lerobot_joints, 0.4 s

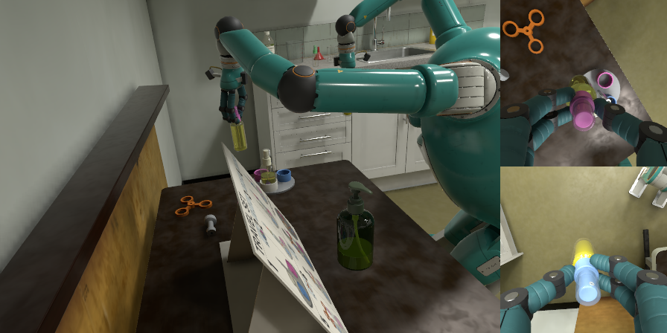R joints 6 147 22 116 -50 67 104, 421 -287 209, 0 -12 -99, -44 89 -11, 14, tips 0 -15 144, 12 15 146, -12 16 145. L joints 110 59 -51 73 -91 103 -54, 628 214 253, 12 -13 -98, -6 -99 12, 16, tips 0 17 145, 12 -17 147, -12 -16 146. Torso joints 380. Base. Camera 120 1100 527, 44 -81 -39, -89 -43 -11
{"right_j1.pos": 6.1, "right_j2.pos": 146.9, "right_j3.pos": 21.7, "right_j4.pos": 115.7, "right_j5.pos": -50.2, "right_j6.pos": 66.7, "right_j7.pos": 104.0, "right_grip.pos": 11, "right_thumb_x.pos": 0.0, "right_thumb_y.pos": -15.4, "right_thumb_z.pos": 143.7, "right_index_x.pos": 11.5, "right_index_y.pos": 14.5, "right_index_z.pos": 145.6, "right_middle_x.pos": -11.5, "right_middle_y.pos": 16.3, "right_middle_z.pos": 145.5, "left_j1.pos": 110.2, "left_j2.pos": 59.3, "left_j3.pos": -50.9, "left_j4.pos": 72.8, "left_j5.pos": -90.7, "left_j6.pos": 103.0, "left_j7.pos": -53.9, "left_grip.pos": 13, "left_thumb_x.pos": 0.0, "left_thumb_y.pos": 17.2, "left_thumb_z.pos": 144.9, "left_index_x.pos": 11.5, "left_index_y.pos": -16.9, "left_index_z.pos": 146.6, "left_middle_x.pos": -11.5, "left_middle_y.pos": -15.6, "left_middle_z.pos": 146.1, "t1.pos": 379.6, "forward.pos": 0.0, "left.pos": 0.0, "turn_left.pos": 0.0}

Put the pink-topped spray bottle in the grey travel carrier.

{"right_j1.pos": 6.2, "right_j2.pos": 146.9, "right_j3.pos": 21.7, "right_j4.pos": 115.7, "right_j5.pos": -50.1, "right_j6.pos": 66.7, "right_j7.pos": 104.0, "right_grip.pos": 0, "right_thumb_x.pos": 0.0, "right_thumb_y.pos": 10.8, "right_thumb_z.pos": 129.7, "right_index_x.pos": 11.5, "right_index_y.pos": -7.2, "right_index_z.pos": 135.6, "right_middle_x.pos": -11.5, "right_middle_y.pos": -10.5, "right_middle_z.pos": 131.7, "left_j1.pos": 112.1, "left_j2.pos": 51.9, "left_j3.pos": -50.8, "left_j4.pos": 74.9, "left_j5.pos": -89.7, "left_j6.pos": 101.4, "left_j7.pos": -57.7, "left_grip.pos": 1, "left_thumb_x.pos": 0.0, "left_thumb_y.pos": 5.8, "left_thumb_z.pos": 140.7, "left_index_x.pos": 11.5, "left_index_y.pos": -5.9, "left_index_z.pos": 142.5, "left_middle_x.pos": -11.5, "left_middle_y.pos": -7.7, "left_middle_z.pos": 143.9, "t1.pos": 379.7, "forward.pos": -0.1, "left.pos": 0.0, "turn_left.pos": 0.0}
